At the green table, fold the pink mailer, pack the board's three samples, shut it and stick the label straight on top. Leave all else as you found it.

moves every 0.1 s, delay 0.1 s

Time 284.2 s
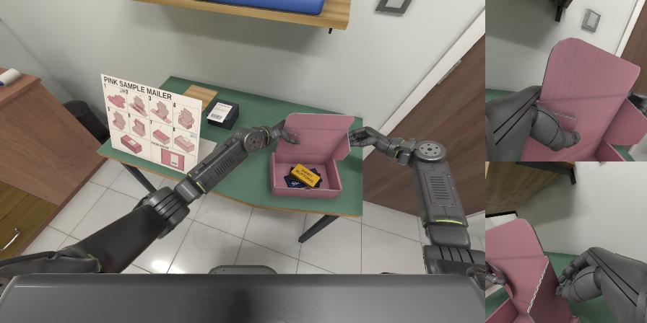C556 R591621350414550509503486599000t512532605i517546605m503544605r489544602l477545592e606603252 L551621355585550487477514404010t513480604i517459605m503456605r490457603l476455592e456607284 E500556

Rm500499500 Lt504465484i499516491m501507496
Rt502514495i500493497m500496498 Lt504465484i499518490m500507497r500502500l500502500
Rt502519492i499490495m501495497 Li499520490
Rt503523489i499488494m501494497 Lt503467485r501506497
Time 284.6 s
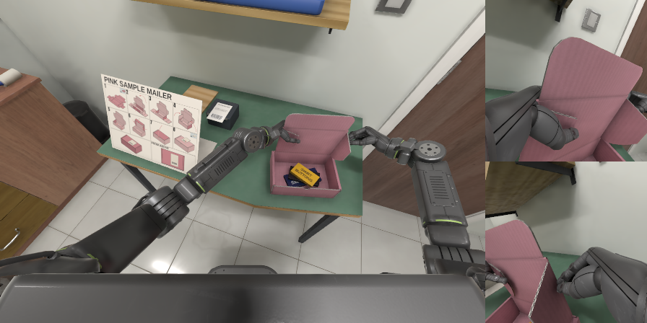C556 R591621350414550509502486599000t512537604i517544606m503542605r489543602l477544592e606603252 L551621355585550486476513404005t513476604i517458605m504459603r489460603l476459592e456607285 E500556

Rt505531482i499482491m501492495
Rt506531481i499481491m501491495
R498500498501500499500t506530481
Rt505521488i499485493m502493496 L500499498502500500500
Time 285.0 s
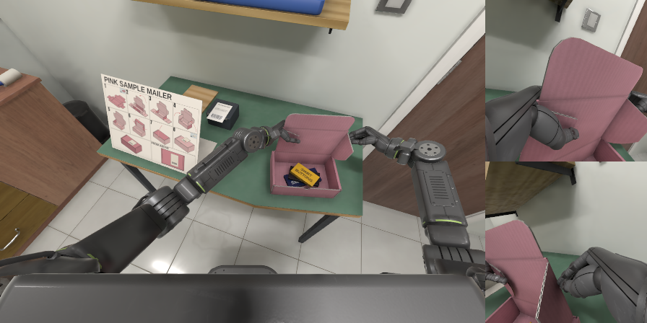C556 R591621350414550509503486599000t511543602i518543605m502541605r489542602l477544592e606603252 L551621355585550486477514404005t513476604i517458605m503460603r489461602l476460592e456607284 E500556

R497500497502500499500t506524484i498483491m503490495r500498500l500499500
R497499496r500496500l500496500 L500499497
L500500497502499501500
Rt506520487i498485492
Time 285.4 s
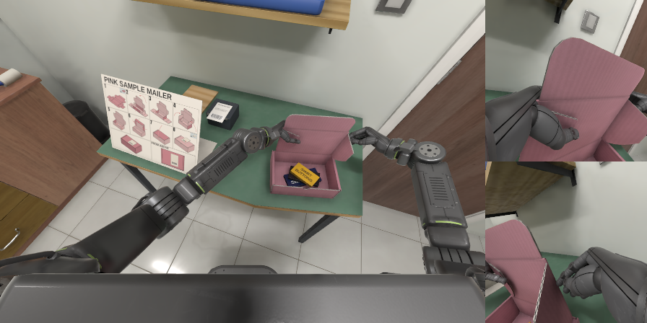C556 R591621350415551510503485599000t511548600i518541604m502539604r489540602l477542592e606604251 L551621355586550487476515404005t513477604i517459605m503460603r489461602l476460592e456607284 E500556

R497500498501499500500t504512492i499489495m502495497
Rt502504498i500494498m501498499
R498500498t501496501i502498500m501500500
Rt501492502i504501501m499505503
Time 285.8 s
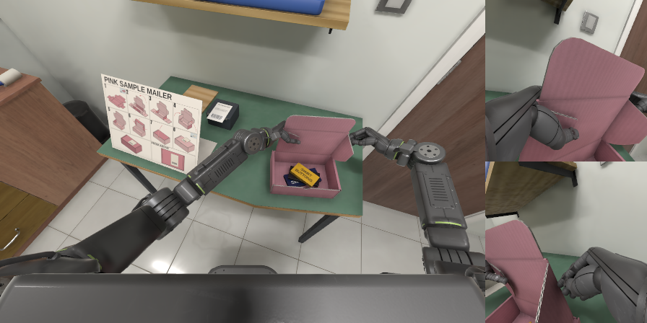C556 R591622349414551510502484599000t511548600i517541605m504534601r489538602l477540592e606604251 L551621354586550488477516404005t513477604i517459605m503460603r489461602l476460592e456608284 E500556

L500500499
hold
R497498497502500500500t498494502 L500500497503500501500
R496500491507500499500t498495501i501502501 L499502491508500500500
